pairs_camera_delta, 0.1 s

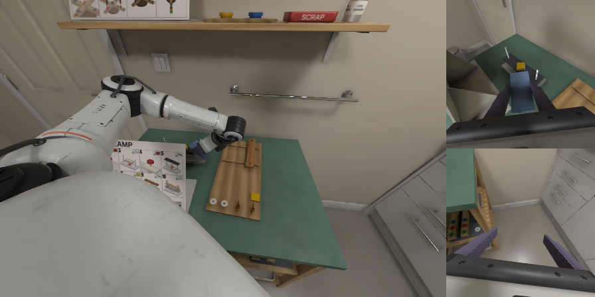R 483 491 334, 38 13 92, 85 35 -40, 128. L -102 -6 654, -53 21 82, 66 -50 55, 55. Base. Head 42 42. Camera 1378, 0 -74 -67

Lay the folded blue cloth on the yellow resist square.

L: position x=-31 y=-21 z=+12 rotation rx=+0.0 ry=-7.0 rz=-5.7 grip=-9 | base forward=+0 left=+0 turn_left=+0.0 | head pan=-0.1 tilt=+0.0
